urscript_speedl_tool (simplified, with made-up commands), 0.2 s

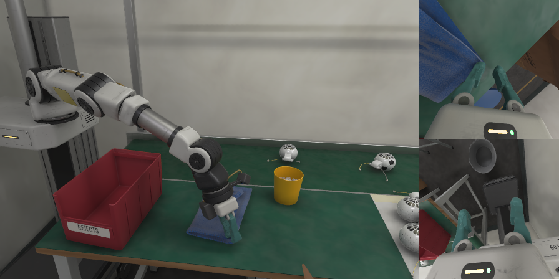R -679 309 569, 0 100 0, -97 0 24, 72. L 51 456 511, 32 92 -20, 39 -32 -86, 15. Camera 490, 0 40 92, 100 0 0

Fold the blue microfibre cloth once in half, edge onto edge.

right: speedl(in_tool([0.000, 0.000, 0.000, 0.00, 0.00, 0.00]), a=5)
right: rq_move(0)
left: speedl(in_tool([0.021, 0.064, -0.058, -0.13, 0.08, 0.00]), a=5)
left: rq_move(202)
